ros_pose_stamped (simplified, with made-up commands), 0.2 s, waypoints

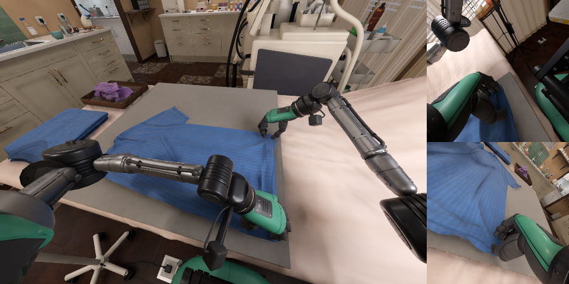R 627 -69 799, 0 4 -100, 15 99 4, 18, tips 15 32 123, 21 65 126, 4 66 125, -13 65 122, -28 67 109. L 280 -48 800, 0 -2 -100, -2 100 -2, 45, tips 15 -17 124, 21 -77 126, 4 -77 126, -13 -78 121, -28 -80 110. Base. Head 15 35. Camera 178 23 1214, 65 21 -73, 25 -97 -6
right_pose: {position: {x: 0.6265, y: -0.0689, z: 0.7990}, orientation: {x: 0.074, y: 0.997, z: 0.021, w: 0.000}}
right_gripper: {position: 0.0184}
right_thumb: {thumb_x: 0.0152, thumb_y: 0.0321, thumb_z: 0.1235}
right_index: {index_x: 0.0209, index_y: 0.0654, index_z: 0.1256}
right_middle: {middle_x: 0.0040, middle_y: 0.0656, middle_z: 0.1254}
right_ring: {ring_x: -0.0126, ring_y: 0.0650, ring_z: 0.1216}
right_little: {little_x: -0.0275, little_y: 0.0674, little_z: 0.1094}
left_pose: {position: {x: 0.2797, y: -0.0479, z: 0.8003}, orientation: {x: 0.010, y: -1.000, z: 0.011, w: 0.001}}
left_gripper: {position: 0.0454}
left_thumb: {thumb_x: 0.0150, thumb_y: -0.0167, thumb_z: 0.1238}
left_index: {index_x: 0.0210, index_y: -0.0771, index_z: 0.1255}
left_middle: {middle_x: 0.0040, middle_y: -0.0772, middle_z: 0.1257}
left_ring: {ring_x: -0.0128, ring_y: -0.0779, ring_z: 0.1214}
left_little: {little_x: -0.0279, little_y: -0.0796, little_z: 0.1096}
base: {forward: 0.0000, left: 0.0000, turn_left: 0.000}
head: {pan: 0.263, tilt: 0.611}

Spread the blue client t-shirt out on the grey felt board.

right_pose: {position: {x: 0.6251, y: -0.0713, z: 0.7970}, orientation: {x: 0.074, y: 0.997, z: 0.020, w: -0.001}}
right_gripper: {position: 0.0371}
right_thumb: {thumb_x: 0.0132, thumb_y: 0.0181, thumb_z: 0.1255}
right_index: {index_x: 0.0209, index_y: 0.0705, index_z: 0.1252}
right_middle: {middle_x: 0.0040, middle_y: 0.0708, middle_z: 0.1250}
right_ring: {ring_x: -0.0126, ring_y: 0.0682, ring_z: 0.1216}
right_little: {little_x: -0.0275, little_y: 0.0704, little_z: 0.1094}
left_pose: {position: {x: 0.2841, y: -0.0488, z: 0.8023}, orientation: {x: 0.011, y: -1.000, z: 0.013, w: -0.006}}
left_gripper: {position: 0.0448}
left_thumb: {thumb_x: 0.0149, thumb_y: -0.0167, thumb_z: 0.1248}
left_index: {index_x: 0.0211, index_y: -0.0767, index_z: 0.1255}
left_middle: {middle_x: 0.0041, middle_y: -0.0782, middle_z: 0.1251}
left_ring: {ring_x: -0.0127, ring_y: -0.0772, ring_z: 0.1215}
left_little: {little_x: -0.0279, little_y: -0.0790, little_z: 0.1095}
base: {forward: 0.0006, left: -0.0001, turn_left: 0.000}
